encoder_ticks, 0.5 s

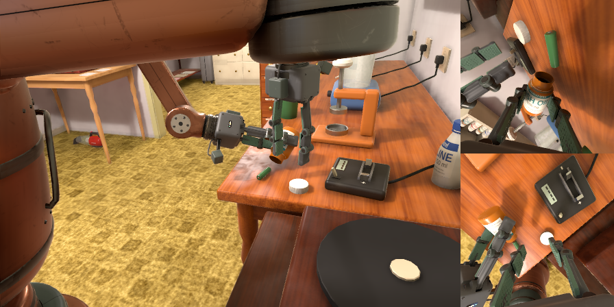R joints 79 71 -70 108 91 -84 57, 619 -306 85, 0 0 -100, -5 -100 0, 58. L joints 112 9 -140 82 -23 -47 -149, 694 -236 55, 69 -66 -30, 36 67 -65, 46. Torso joints 291. Camera 133 -654 372, 60 67 -44, 72 -69 -7
2946,2857,1255,3277,3088,1087,2692,58,3319,2151,450,2982,1787,1510,352,46,291

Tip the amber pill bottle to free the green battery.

2944,2843,1252,3283,3079,1090,2694,28,3118,2299,716,2970,1719,1612,685,36,290
